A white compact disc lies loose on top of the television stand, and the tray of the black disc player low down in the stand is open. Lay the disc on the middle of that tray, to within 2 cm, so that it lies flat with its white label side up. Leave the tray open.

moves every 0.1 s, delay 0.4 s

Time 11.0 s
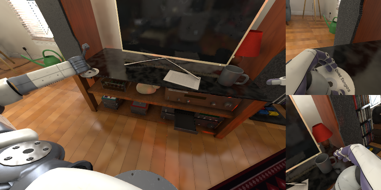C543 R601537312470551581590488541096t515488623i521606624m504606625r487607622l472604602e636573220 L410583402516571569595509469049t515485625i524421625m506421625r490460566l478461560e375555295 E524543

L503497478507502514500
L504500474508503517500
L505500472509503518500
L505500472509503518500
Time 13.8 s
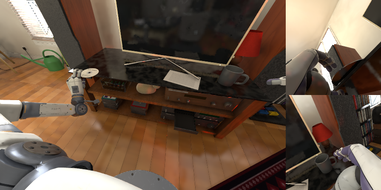C543 R601537312470551581590488541096t515488623i521606624m504606625r487607622l472604602e636573220 L402587388479500598500600500049t515485625i524421625m507421625r490460566l478461560e374558293 E524543

hold
hold
L499500500
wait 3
L501500503t500495500i500505500m500505500
L503499506501500500500
L503499506t500495500i500505500m500505500
L501500503t500495500i500505500m500505500
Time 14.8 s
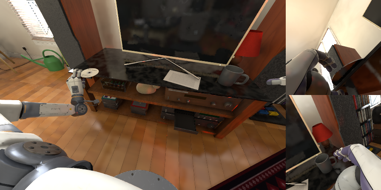C543 R601537312470551581590488541096t515488623i521606624m504606625r487607622l472604602e636573220 L402587388479500598500600500049t515485625i524421625m507421625r490460566l478461560e374557293 E524543

Lt500496500i500504500m500505500
Lt500496500i500504500m500505500
Lt500495500i500504500m500505500
Lt500495500i500504500m500505500
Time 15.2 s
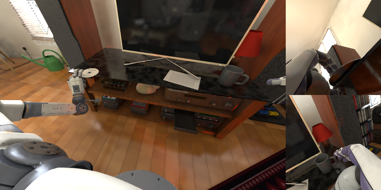C543 R601537312470551581590488541096t515488623i521606624m504606625r487607622l472604602e636573220 L402587390479499598500600501039t515480625i524426625m506426625r490460566l478461560e374559293 E524543

Lt500495500i500504500m500505500
Lt500495500i500504500m500505500
Lt500495500i500504500m500505500
Lt500495500i500504500m500505500
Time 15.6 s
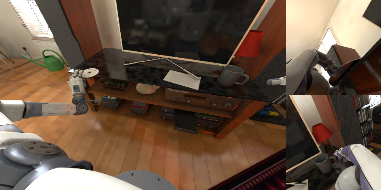C543 R601537312470551581590488541096t515488623i521606624m504606625r487607622l472604602e636573220 L402587390479499598500600501028t515475625i524431625m506433625r490460566l478461560e374559294 E524543

Lt500495500i500504500m500505500
Lt500495500i500505500m500505500
Lt500495500i500505500m500505500
Lt500495500i500505500m500505500
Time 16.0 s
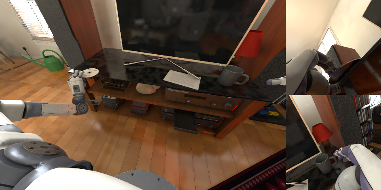C543 R601537312470551581590488541096t515488623i521606624m504606625r487607622l472604602e636573220 L402587390479500598500600501016t515469625i524436625m506439625r490460566l478461560e374559294 E524543

Lt500495500i500505500m500505500
Lt500494500i500505500
Lt500498500i500505500m500501500
Lt500495498i500501499m500503498
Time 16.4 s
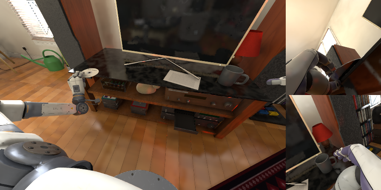C543 R601537312470551581590488541096t515488623i521606624m504606625r487607622l472604602e636573220 L402587390479500598500600501003t515463625i524442625m506446626r490460566l478461560e374559294 E524543

Lt501490496i499502498m499506497r500500498l501500498
Lt501484494i499504498m499508496r500500497l501500497
Lt501484494i499505498m499508496
Li499506498r500500497l501500497
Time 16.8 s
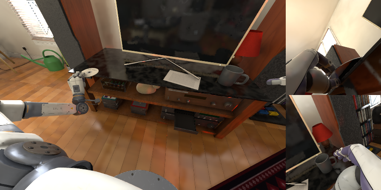C543 R601537312470551581590488541096t515488623i521606624m504606625r487607622l472604602e636573220 L402587390479500598500600501000t515461625i524447626m507447626r490460566l478461560e374559294 E524543

Lt501486495r500500497
Ll501500498
Lr500500497l500500498
L500496499
